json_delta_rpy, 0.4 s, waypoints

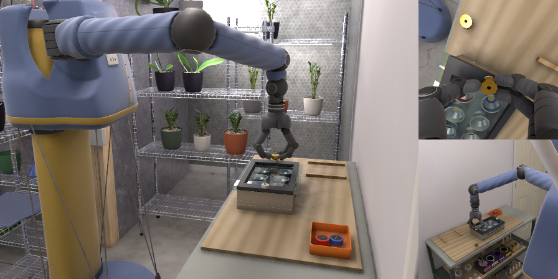R 801 -96 105, 1 0 -100, 95 32 0, 23, tips 0 -24 158, 15 20 159, -15 22 159. Base. Camera 871 -1510 551, -21 94 -26, 98 22 -1

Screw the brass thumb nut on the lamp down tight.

{"arm": {"position": {"x": -0.4, "y": -0.8, "z": -0.7}, "rotation": {"roll": -0.2, "pitch": 0.7, "yaw": 28.9}, "grip": 0.21, "thumb": {"thumb_x": 0.0, "thumb_y": -5.0, "thumb_z": 0.0}, "index": {"index_x": 0.0, "index_y": 6.2, "index_z": 1.1}, "middle": {"middle_x": 0.0, "middle_y": 5.0, "middle_z": 0.0}}}
